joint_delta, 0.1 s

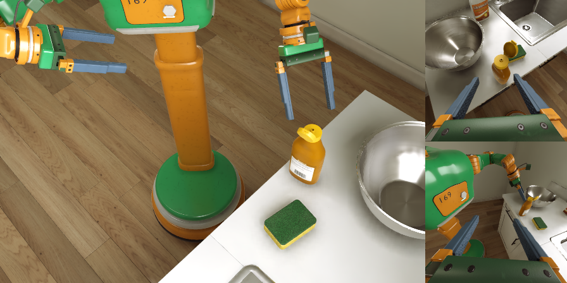R joints 86 46 -60 85 -37 91 -60, 318 -50 307, -34 81 -48, 92 39 1, 80. L joints 98 103 -90 141 -118 73 58, 357 335 171, 62 17 -77, 29 -96 2, 80. Torso joints 884. Camera 935 186 867, -58 -6 -81, -2 100 -6

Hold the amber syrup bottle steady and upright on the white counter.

R499500500500501501499500 L423352425519321582766500
